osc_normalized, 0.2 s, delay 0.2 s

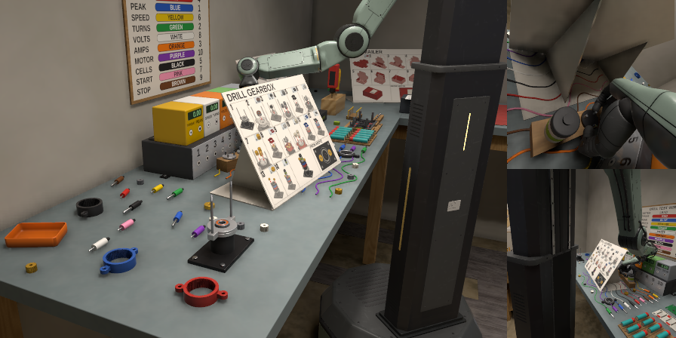R 144 531 34, 0 0 -100, -96 28 0, 20, tips 22 28 129, 23 81 130, 8 52 87, -13 49 77. Base. Camera -1112 997 443, 88 -32 -34, -34 -94 1

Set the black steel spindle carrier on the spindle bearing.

[-0.001, 0.000, 0.022, 0.000, 0.000, 0.000, 0.92, -0.002, 0.021, -0.006, 0.002, -0.017, -0.004, 0.000, 0.000, -0.017, 0.000, 0.007, -0.015, 0.000, 0.000, 0.000]
